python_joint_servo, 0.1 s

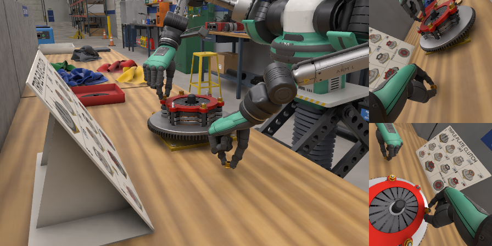R joints 125 38 -123 109 84 -37 35, 518 -43 122, 0 -1 -100, 76 65 0, 9, tips 15 30 125, 15 64 125, 7 44 74, -10 40 66, -22 39 59. L joints 109 76 -120 108 112 -39 -42, 468 257 28, 1 -1 -100, -51 86 -1, 0, tips 16 -36 124, 17 -59 126, 7 -44 64, -10 -41 57, -22 -41 51. Torso joints 230. Base. Camera 796 820 342, -35 -88 -32, -93 37 -1
right.servo_j([2.181, 0.663, -2.138, 1.897, 1.474, -0.644, 0.607])
right.gripper.move(0.009)
right.move_thumb(0.015, 0.030, 0.125)
right.move_index(0.015, 0.064, 0.125)
right.move_middle(0.007, 0.044, 0.074)
right.move_ring(-0.010, 0.040, 0.066)
right.move_little(-0.022, 0.039, 0.059)
left.servo_j([1.907, 1.319, -2.095, 1.889, 1.958, -0.683, -0.734])
left.gripper.move(0.000)
left.move_thumb(0.016, -0.036, 0.124)
left.move_index(0.017, -0.059, 0.126)
left.move_middle(0.007, -0.044, 0.064)
left.move_ring(-0.010, -0.041, 0.057)
left.move_little(-0.022, -0.041, 0.051)
torso.move(0.230)
base.move(0.000, 0.000, 0.000)

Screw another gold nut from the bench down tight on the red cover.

right.servo_j([1.997, 0.729, -1.947, 1.784, 1.771, -0.698, -0.039])
right.move_index(0.014, 0.064, 0.126)
right.move_little(-0.021, 0.039, 0.059)
left.servo_j([1.922, 1.325, -2.089, 1.897, 1.957, -0.702, -0.723])
left.move_thumb(0.018, -0.050, 0.119)
left.move_index(0.019, -0.044, 0.120)
left.move_middle(0.007, -0.045, 0.062)
left.move_ring(-0.010, -0.042, 0.056)
left.move_little(-0.022, -0.042, 0.050)
